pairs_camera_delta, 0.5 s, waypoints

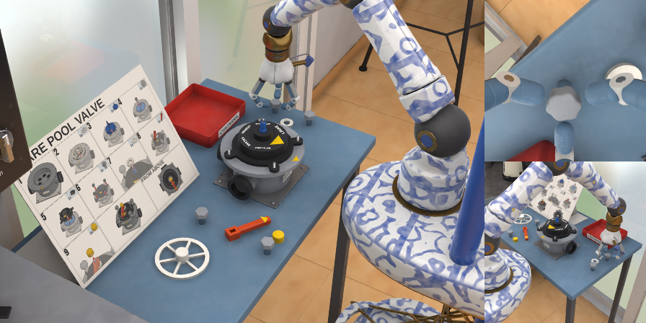R 88 -150 1989, 1 76 65, -17 64 -75, 38, tips 0 -27 132, 23 13 132, -23 13 132. Base. Camera 1195, 0 -76 -64

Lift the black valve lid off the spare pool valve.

position x=+0 y=-24 z=-26 grip=+11 thumb thumb_x=+0 thumb_y=-5 thumb_z=+1 index index_x=+5 index_y=+3 index_z=+1 middle middle_x=-5 middle_y=+3 middle_z=+1 | base forward=+0 left=-1 turn_left=+0.0
